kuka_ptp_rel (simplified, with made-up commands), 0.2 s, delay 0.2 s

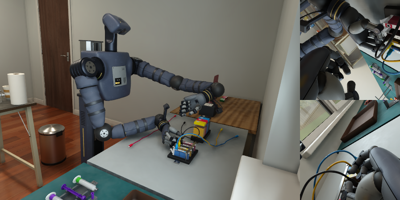R joints 19 0 -48 89 -69 -93 161, 579 -105 64, 98 -9 -18, -9 -100 2, 7, tips 18 32 106, 18 63 108, 6 43 74, -10 41 65, -22 39 60. L joints 75 5 -62 43 125 -95 171, 581 -94 186, 3 -97 -22, 90 -7 42, 5, tips 18 -32 106, 18 -62 108, 6 -44 74, -10 -41 66, -21 -39 60. Torso joints 605. Base. Camera 858 -921 469, -48 84 -25, 86 51 6

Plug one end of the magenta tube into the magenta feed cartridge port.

R: PTP_REL {A1 -1.29, A2 3.79, A3 -0.70, A4 9.07, A5 4.00, A6 0.44, A7 -14.74}
R: GRIP(6.1)
L: PTP_REL {A1 0.02, A2 -0.05, A3 0.00, A4 -0.13, A5 0.00, A6 -0.04, A7 -0.06}
L: GRIP(5.7)
